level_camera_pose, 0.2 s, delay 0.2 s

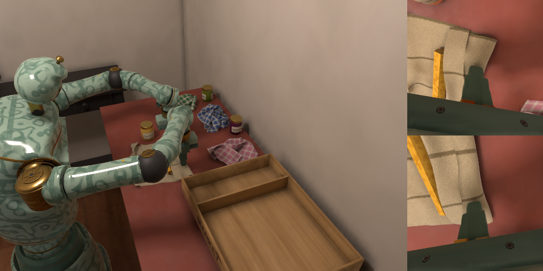R -85 861 979, 1 100 -1, 93 0 36, 0. L -140 861 1127, 1 100 0, 94 -1 35, 0. Base. Camera 906, 0 60 80, 100 1 0
R479715495501600499593500536000 L465715532501600500594499535000 B500500500

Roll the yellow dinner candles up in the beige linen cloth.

R475717493501600499593499536003 L461717530501600500594499535003
